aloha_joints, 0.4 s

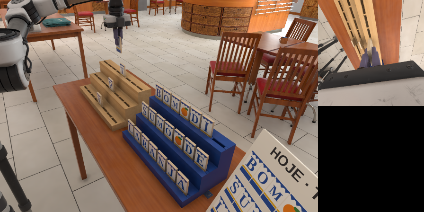R joints -76 106 77 92 73 102 70, 699 236 308, 0 1 -100, 100 0 0, 7. Torso joints 661. Base. Camera 269 -709 592, 49 69 -52, 82 -57 2
[-1.320, 1.854, 1.348, 1.613, 1.280, 1.773, 1.215, 0.07, 0.661, 0.000, 0.000, 0.000]

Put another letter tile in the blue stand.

[-1.199, 1.895, 1.325, 1.736, 1.207, 1.747, 0.959, 0.00, 0.661, 0.000, 0.000, 0.000]
